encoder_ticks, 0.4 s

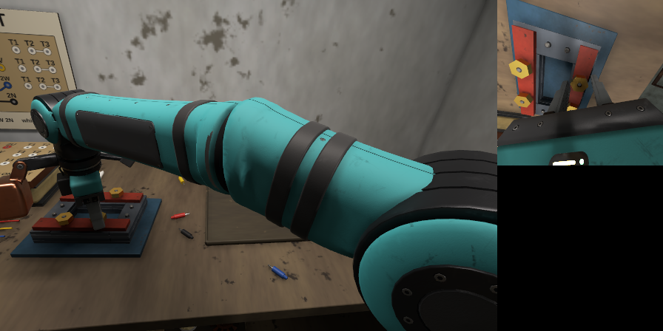R joints -63 25 73 -1 81 -65, 450 751 76, 1 0 -100, -79 -62 -1, 40. Camera 53 405 465, 87 6 -48, 11 -99 7
1334,2333,2882,2041,2972,1306,40

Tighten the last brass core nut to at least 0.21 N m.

1334,2333,2880,2041,2974,631,40
